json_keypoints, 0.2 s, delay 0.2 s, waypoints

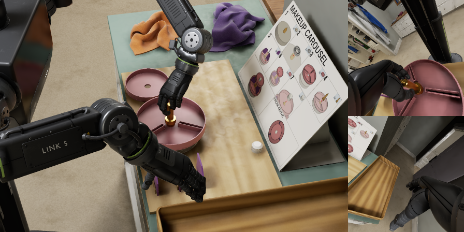R 463 -319 378, 0 0 -100, 100 0 0, 81, tips 13 -10 103, 18 89 104, 3 90 105, -11 90 102, -24 88 86. L 417 163 120, 0 1 -100, 57 82 1, 24, tips 13 -21 104, 19 -58 105, 5 -58 105, -9 -34 53, -18 -33 47. Base. Camera 517 -969 1205, -6 71 -70, 100 8 0
{"right": {"points": [462.8, -319.2, 497.8, 412.2, -319.0, 377.9, 512.8, -318.9, 377.7], "thumb": [12.5, -10.4, 103.3], "index": [17.8, 89.0, 104.3], "middle": [3.3, 89.6, 105.3], "ring": [-10.5, 89.9, 102.2], "little": [-23.7, 87.8, 85.8]}, "left": {"points": [417.3, 161.8, 240.3, 429.9, 181.6, 120.5, 404.7, 145.3, 120.0], "thumb": [12.8, -21.1, 103.9], "index": [19.4, -57.7, 105.3], "middle": [4.6, -58.0, 105.4], "ring": [-8.6, -34.0, 53.1], "little": [-18.4, -33.4, 46.7]}, "base": [0.0, 0.0, 0.000]}

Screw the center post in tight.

{"right": {"points": [462.9, -319.4, 497.5, 412.5, -319.2, 377.6, 513.1, -319.2, 377.4]}, "left": {"points": [418.1, 162.6, 241.7, 410.0, 185.1, 122.0, 424.7, 142.6, 121.5], "thumb": [12.9, -21.0, 103.9], "index": [18.9, -58.0, 105.9], "middle": [4.5, -58.1, 105.4], "ring": [-8.6, -34.0, 55.1], "little": [-17.9, -33.1, 47.6]}}
